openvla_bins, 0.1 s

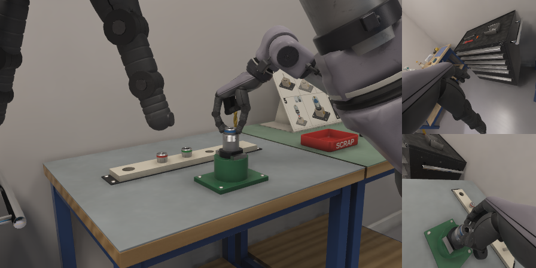R 70 -16 885, -3 98 18, -90 -10 43, 23, tips 14 26 124, 22 65 126, 5 62 125, -12 42 56, -28 40 51. L -85 -14 232, 2 97 24, 99 0 -11, 96, tips 15 12 123, 26 -105 124, 5 -106 125, -16 -106 122, -40 -102 103. Base. Camera 330, -2 -97 -23

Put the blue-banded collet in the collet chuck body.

128 128 128 128 128 128 22 128 123 130 128 131 129 128 130 129 128 129 128 128 128 128 128 128 128 128 128 128 255 128 128 128 128 128 128 128 128 128 128 128 128 128 128 128 128 128 128
